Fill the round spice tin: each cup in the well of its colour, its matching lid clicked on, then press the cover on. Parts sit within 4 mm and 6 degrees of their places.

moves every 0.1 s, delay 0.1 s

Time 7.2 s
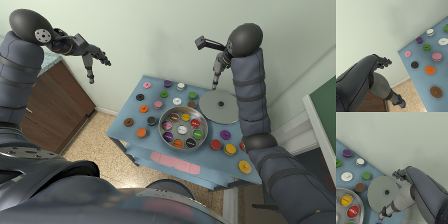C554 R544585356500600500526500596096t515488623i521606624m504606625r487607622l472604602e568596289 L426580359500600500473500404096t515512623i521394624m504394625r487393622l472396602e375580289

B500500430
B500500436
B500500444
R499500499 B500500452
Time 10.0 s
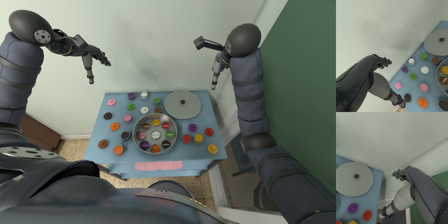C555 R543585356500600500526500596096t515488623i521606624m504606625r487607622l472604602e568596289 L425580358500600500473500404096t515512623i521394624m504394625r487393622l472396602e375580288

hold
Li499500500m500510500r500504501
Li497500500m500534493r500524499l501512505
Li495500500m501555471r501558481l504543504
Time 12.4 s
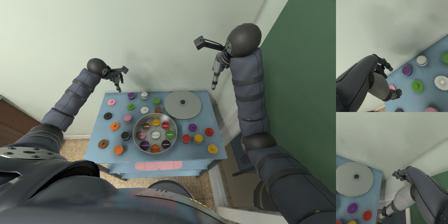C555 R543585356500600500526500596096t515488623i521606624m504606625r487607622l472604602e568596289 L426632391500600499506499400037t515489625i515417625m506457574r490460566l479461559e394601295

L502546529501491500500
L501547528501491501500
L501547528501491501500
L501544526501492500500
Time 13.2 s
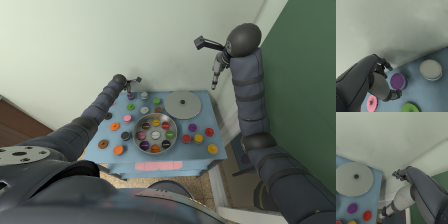C555 R543585356500600500526500596096t515488623i521606624m504606625r487607622l472604602e568596289 L427663408500600500526499403038t515489625i515417625m506456575r490460566l479461559e416606306

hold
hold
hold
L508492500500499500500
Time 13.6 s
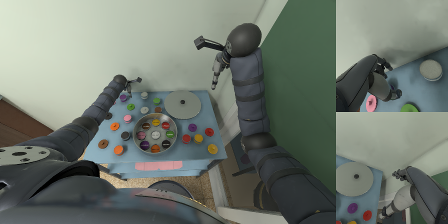C555 R543585356500600500526500596096t515488623i521606624m504606625r487607622l472604602e568596289 L427663408500600500526500403038t515489625i515417625m506456575r490460566l479461559e416606306

L517486500500497500500
L527488500500491500500
L533495500500486501500
L537501500500484501500
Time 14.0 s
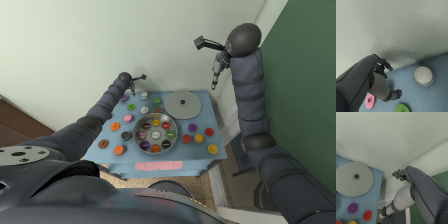C554 R543585357500600500526500596096t515488623i521606624m504606625r487607622l472604602e568596289 L437659409500600500537500407038t515489625i515417625m506456575r490460566l479461559e423607308

L535505500500483500500
L529509499500485500500
L521510499500489500500
L510507499500494500500
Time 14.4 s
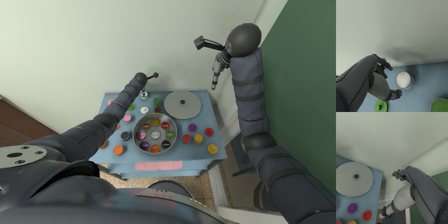C555 R543585356500600500526500596096t515488623i521606624m504606625r487607622l472604602e567596289 L449662408500600500556500417038t515489625i515417625m506456575r490460566l479461559e435607311

L503502500
hold
hold
L502498501500508500500
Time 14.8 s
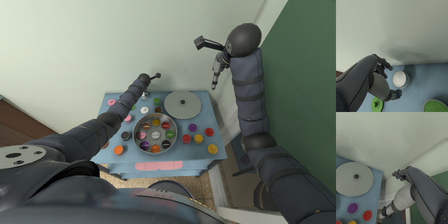C555 R543585356500600500526500596096t515488623i521606624m504606625r487607622l472604602e568596289 L450663409500600500557500418038t515489625i515417625m506456575r490460566l479461559e437606312

L505496502500516500500
L507496502500519500500
L506497503500520500500
L505501502500520500500
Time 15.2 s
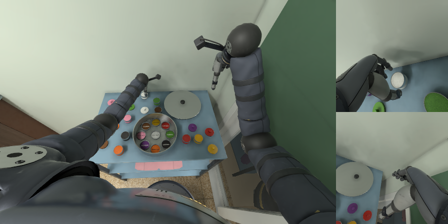C555 R543585356500600500526500596096t515488623i521606624m504606625r487607622l472604602e568596289 L453662410500600500534500406038t515489625i515417625m506456575r490460566l479461559e433607311

L503506501500518500500
L501505500500511500500
hold
L500500500500501500500
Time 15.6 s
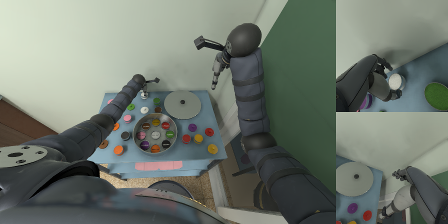C555 R543585356500600500526500596096t515488623i521606624m504606625r487607622l472604602e568596289 L453663410500600500518500402038t515489625i515417625m506456575r490460566l479461559e430607310

hold
hold
L504492487
L507486472500499500500e481512482
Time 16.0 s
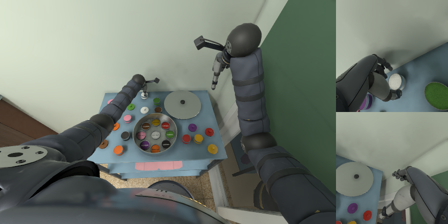C555 R543585356500600500526500596096t515488623i521606624m504606625r487607622l472604602e568596289 L454662408500600500517500402038t515489625i515417625m506456575r490460566l479461559e429608308

L511487458e478517473
L514491450500499499500
L516495445499498499500
L515497445499498500500
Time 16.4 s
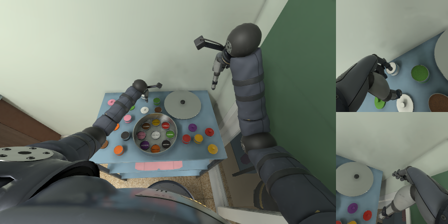C554 R543585357500600500526500596096t515488623i521606624m504606625r487607622l472604602e568596289 L460658389500600500519500402038t515489625i515417625m506456575r490460566l479461559e421616296

L515499445499498500500
L515499445500498500500
L516499444500498500500
L516499444499498500500e495510470
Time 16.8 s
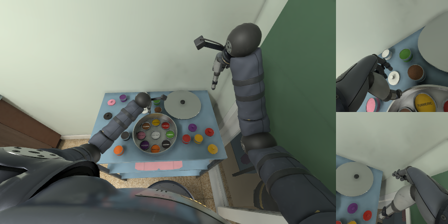C555 R543585356500600500526500596096t515488623i521606624m504606625r487607622l472604602e568596289 L466657366500600501522501402038t515489625i515417625m506456575r490460566l479461559e418622281

L516500445499498500500
L516501446
L516504445499498500500
L515507448
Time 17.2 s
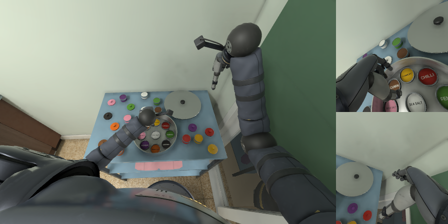C555 R543585356500600500526500596096t515488623i521606624m504606625r487607622l472604602e568596289 L473658342500600500524500403038t515489625i515417625m506456575r490460566l479461559e417626267

L511512459500499500500
L507516473500499500500e499501483
L504512488
L501505497
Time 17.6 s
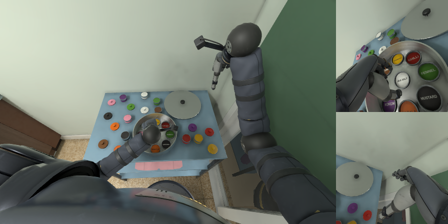C554 R543585357500600500526500596096t515488623i521606624m504606625r487607622l472604602e568596289 L477663330500600500526500403038t515489625i515417625m506456575r490460566l479461559e417627259

hold
hold
L504499503
L507499505
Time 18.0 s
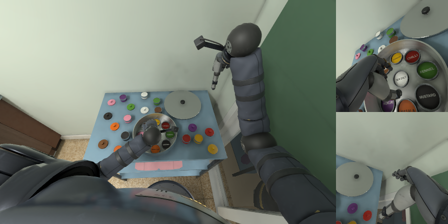C554 R543585357500600500526500596096t515488623i521606624m504606625r487607622l472604602e568596289 L477663330500600500526500403038t515489625i515417625m506456575r490460566l479461559e418627260

L506500504
hold
hold
hold
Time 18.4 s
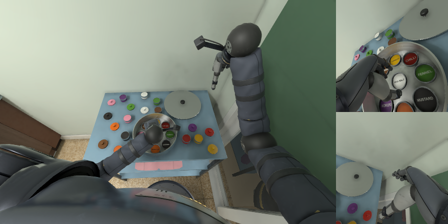C555 R543585356500600500526500596096t515488623i521606624m504606625r487607622l472604602e568596289 L479663331500600500526500403038t515489625i515417625m506456575r490460566l479461559e419627260

L508489498
L520480497
L536481496500501500500
L548489493500503501500
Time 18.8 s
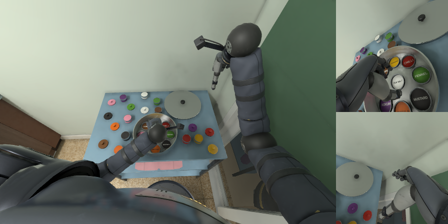C555 R543585356500600500526500596096t515488623i521606624m504606625r487607622l472604602e568596289 L487657330501600500525500403038t515489625i515417625m506456575r490460566l479461559e427629263

L554495492500503501500e543504511
L555500492500503500500
L554506492500503500500
L551510492500504500500
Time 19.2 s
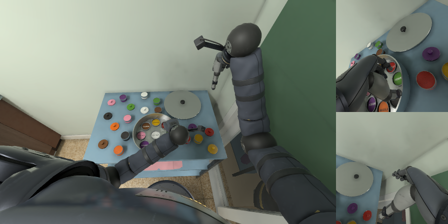C555 R543585356500600500526500596096t515488623i521606624m504606625r487607622l472604602e568596289 L510657327499600500521500402038t515489625i515417625m506456575r490460566l479461559e445630266

L539514494500503499500e526498504
L524517496500502499500e511498507
L510512498e502498506
L502504500
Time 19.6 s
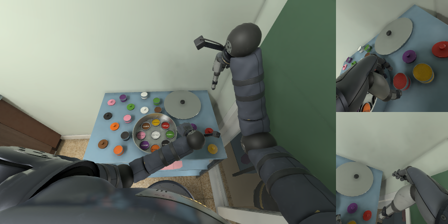C555 R543585356500600500526500596096t515488623i521606624m504606625r487607622l472604602e567596289 L521663325499600500518500402038t515489625i515417625m506456575r490460566l479461559e452629268

hold
L500500500
L501501499
L500506499
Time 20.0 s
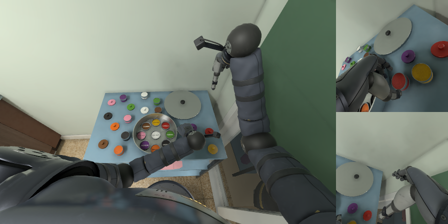C554 R543585356500600500526500596096t515488623i521606624m504606625r487607622l472604602e568596289 L522663325500600500518500402038t515489625i515417625m506456575r490460566l479461559e453629269

L500511500t500496500i500504500
L499514500t500495500i500505500
L500514500
L500510500t500496500i500505500
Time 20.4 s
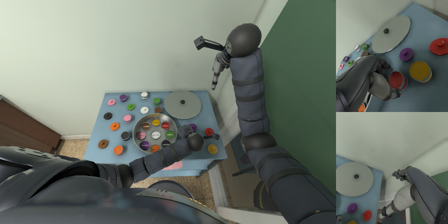C555 R543585356500600500526500596096t515488623i521606624m504606625r487607622l472604602e568596289 L522669325500600500518500402032t515486625i515421625m506456575r490460566l479461559e452629268

L500505500t500501500i500505500
Lt500501500i500501500
Lt500494499i500505499m500500499r500500499
Lt501485498i501511498m500500497r500500497l500500497
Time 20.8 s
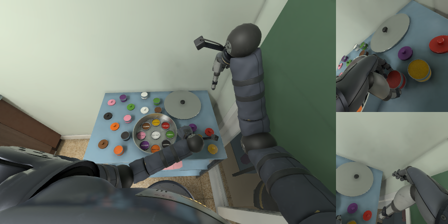C555 R543585356500600500526500596096t515488623i521606624m504606625r487607622l472604602e568596289 L522670325500600500518500402031t515486625i515423625m506456575r490460566l479461559e452629267

Lt501482497i501517497
L500498500m500500497r500500497
L500487500t501482497i502518497m500500497r500500497l501500498
L498474501m500500497r500500497l501499498
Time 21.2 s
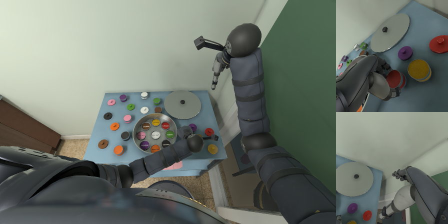C555 R543585356500600500526500596096t515488623i521606624m504606625r487607622l472604602e568596289 L521668325500600500518500402028t515484624i515424625m506456571r490460563l479461556e452629267

L493463506500495500500m500500497r500500497l501499498
L486460511500490500500m500500497r500500497l500500498e502497517
L477466519500487500500e495495526
L468477525500487500500m500500497r500499497l500500498e490496522
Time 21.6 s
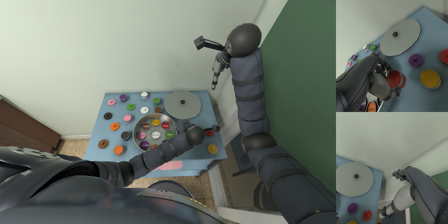C554 R543585357500600500526500596096t515488623i521606624m504606625r487607622l472604602e567596289 L516653330500600500529500404028t515484624i515425625m506456567r490460559l479460554e452628274

L463488529500487500500e488497514
L461496530500487501500m500500497l500499498e488498510
L462501530500486501500e488498509
L464504528500487500500m500499498r499499499l500499499e489498508
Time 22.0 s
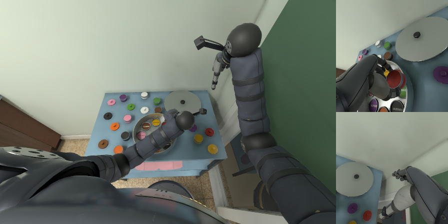C555 R543585356500600500526500596096t515488623i521606624m504606625r487607622l472604602e568596289 L500650342500600500547500412028t515484624i515425625m506456564r490459557l479459552e447627278

L472507522500490500500e491499505
L481508515500493500500e494499503
L491506507500496500500r500498499
L497502502
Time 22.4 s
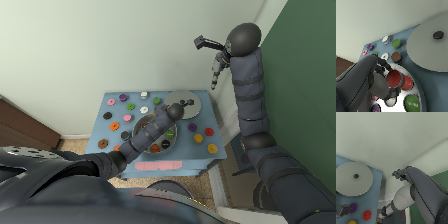C555 R543585356500600500526500596096t515488623i521606624m504606625r487607622l472604602e568596289 L491653349500600499557499418029t515484624i515425625m506455563r490458556l478459551e444627280

hold
hold
hold
hold
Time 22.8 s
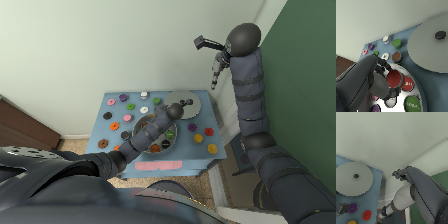C555 R543585356500600500526500596096t515488623i521606624m504606625r487607622l472604602e568596289 L491653349500600499557499418029t515484624i515425625m506455563r490457556l478459551e444627280

L500512499
L500524499
L499529498
L500527499501500500500
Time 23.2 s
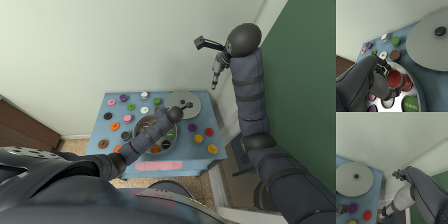C555 R543585356500600500526500596096t515488623i521606624m504606625r487607622l472604602e568596289 L491661349500600499557499418029t515484624i515425625m506455563r490457556l478459551e443627277

L500522500
L500516500t500486498i501513498
L500509500t500495500i500505500
L500505500t500501500i500499500
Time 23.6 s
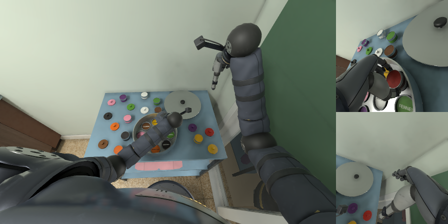C555 R543585356500600500526500596096t515488623i521606624m504606625r487607622l472604602e568596289 L491669349500600500557500418029t515484624i515424626m506455563r490457556l478459551e443628276

Lt500502500i500498500
Lt500502500i500497500
hold
hold
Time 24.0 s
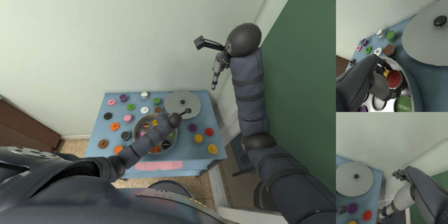C555 R543585356500600500526500596096t515488623i521606624m504606625r487607622l472604602e568596289 L491669349500600500557500418033t515486624i515421626m506455563r490457556l478459551e443628276

L500484501m500501503r500502502l500501502
L498468504500501500500m500501507r500503504l500501503e498497511
L494461518500507500500m500502507r500502507e492493521
L488466532500512501500t500503500i500496500m500500506l501501505e486490527
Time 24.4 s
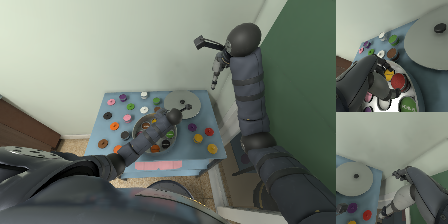C554 R543585357500600500526500596096t515488623i521606624m504606625r487607622l472604602e567596289 L489659352500600500554500416033t515487625i515421626m506457569r490459560l478460554e441627280

L485480545500515500500m500500505r500500503
L483495551499516500500r500500502l500500503
L482505553500516500500r500500502l500500502
L481510553500515500500r500500502l500500502
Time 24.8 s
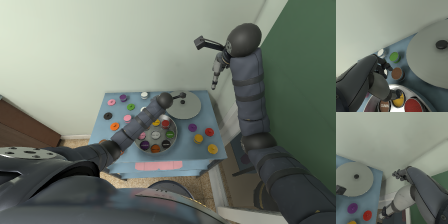C555 R543585356500600500526500596096t515488623i521606624m504606625r487607622l472604602e568596289 L483654372499600500534500406037t515489625i515417626m506457573r490459564l478460558e435621292

L481515552500515500500m500500501r500500502
L483516550501515499500
L486517540501513499500
L490516528501509500500
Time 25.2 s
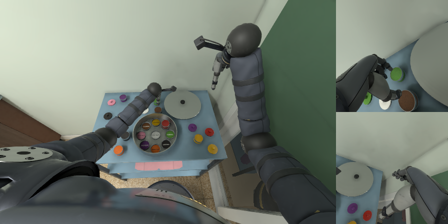C555 R543585356500600500526500596096t515488623i521606624m504606625r487607622l472604602e568596289 L475661392500600499513500401038t515490625i515417626m506457574r490459566l478460559e432614302

L495511514501505500500
hold
hold
hold
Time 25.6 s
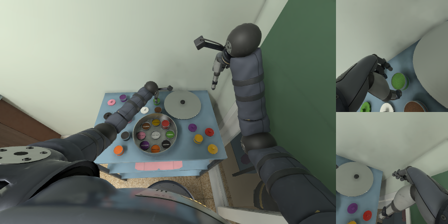C555 R543585356500600500526500596096t515488623i521606624m504606625r487607622l472604602e568596289 L474663396500600500509500400038t515490625i515417626m506457574r490459566l478460559e432613303

hold
hold
hold
hold
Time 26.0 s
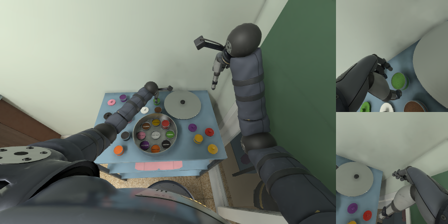C555 R543585356500600500526500596096t515488623i521606624m504606625r487607622l472604602e568596289 L474663396500600500509500400038t515490625i515417626m506457574r490459566l478460559e432613303

hold
L501506500
L501512500t500496500i500504500
L501515500t500495500
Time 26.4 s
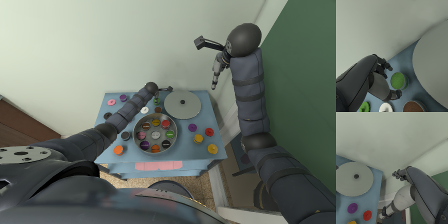C555 R543585356500600500526500596096t515488623i521606624m504606625r487607622l472604602e568596289 L474666396500600500509500400037t515489625i515418626m506457574r490459566l478460559e433614303

L500514500i500504500
L500509500t500496500i500505500
L499505500t500496500i500505500
Li500506500
